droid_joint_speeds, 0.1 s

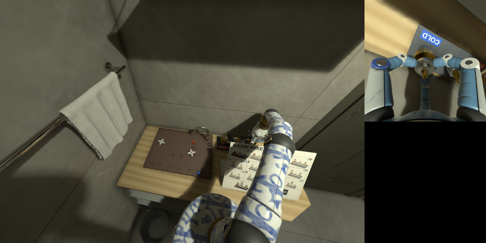R joints 28 75 18 39 -17 70 -104, 654 -242 83, -1 3 -100, 4 100 2, 34, tips 0 -26 132, 22 12 132, -21 12 132. Torso joints 526. Base. Camera 20 165 833, 70 13 -71, 18 -98 0

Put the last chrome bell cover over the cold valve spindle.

[-0.01, 0.07, -0.01, -0.05, 0.00, -0.02, 0.00, 0.87, 0.000, 0.000, 0.000, 0.000, 0.000, 0.000, 0.000, 0.000, 0.000, 0.000, 0.000, 0.000, 0.00]
